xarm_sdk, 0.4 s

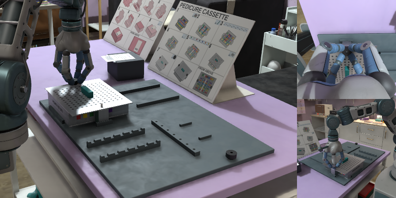R 421 187 83, -1 0 -100, 70 -72 0, 22, tips 0 -20 157, 21 0 158, 0 21 158, -20 0 158. Base. Camera -19 -1006 544, 48 79 -39, 86 -51 2
arm.set_servo_cartesian([420.9, 186.7, 82.8, -179.8, 0.4, 44.3])
arm.set_gripper_position(118)
arm.move_thumb(0.0, -20.4, 156.8)
arm.move_index(20.9, 0.0, 157.9)
arm.move_middle(0.0, 20.9, 157.6)
arm.move_ring(-20.0, 0.0, 157.6)
base.move(0.0, 0.0, 0.0)

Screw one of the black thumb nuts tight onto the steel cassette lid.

arm.set_servo_cartesian([421.0, 187.0, 82.9, -180.0, 0.2, -7.5])
arm.set_gripper_position(44)
arm.move_thumb(0.0, -17.0, 155.2)
arm.move_index(13.6, 0.0, 154.8)
arm.move_middle(0.0, 13.7, 154.5)
arm.move_ring(-11.4, 0.0, 153.9)
base.move(0.1, 0.0, 0.0)
